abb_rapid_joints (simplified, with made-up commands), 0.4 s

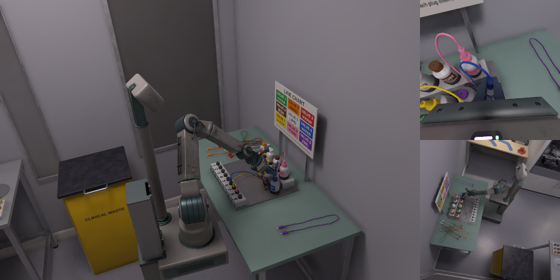R joints -84 49 -54 115 6 4 54, 553 285 145, 70 -11 -71, -15 -99 0, 13. Torso joints 583. Base. Camera -50 -1080 1295, 16 83 -53, 97 -24 -9
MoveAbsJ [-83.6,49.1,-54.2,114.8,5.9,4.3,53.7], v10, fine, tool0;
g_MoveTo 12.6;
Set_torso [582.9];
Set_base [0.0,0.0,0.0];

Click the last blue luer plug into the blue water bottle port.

MoveAbsJ [-82.7,51.1,-52.8,114.6,6.6,2.8,54.3], v40, fine, tool0;
g_MoveTo 0.0;
